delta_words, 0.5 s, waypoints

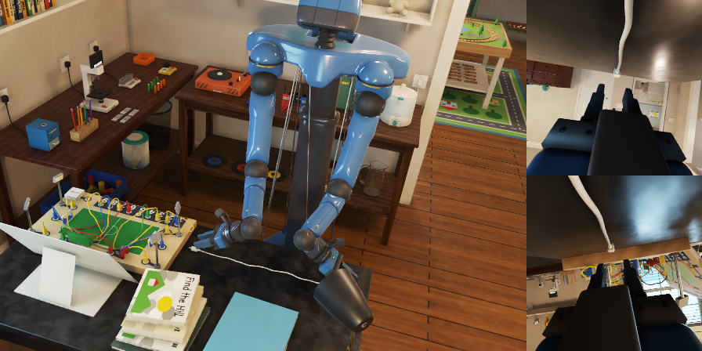R -138 1254 1439, -82 53 22, -25 0 -97, 33. L 409 1255 1279, 79 53 -30, 35 0 93, 35. Base. Camera 1306, 4 55 84, 100 -8 0

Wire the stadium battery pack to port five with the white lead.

R left 11 down 35 away 4 cw 2 close 11 L right 12 down 35 near 4 ccw 3 close 13 B500500500
